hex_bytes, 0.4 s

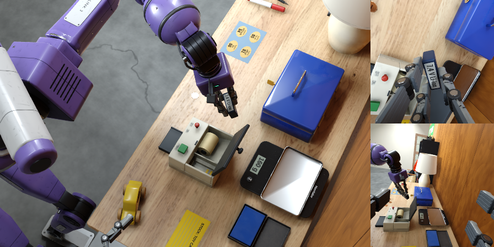R -47 1052 339, 63 7 77, 77 4 -63, 128. L 126 1296 813, 34 94 -1, 92 -34 18, 21. Camera 1470, 1 87 50, 100 -1 0

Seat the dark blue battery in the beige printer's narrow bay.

8008017FF80080080000065458C7429597A5352FFF
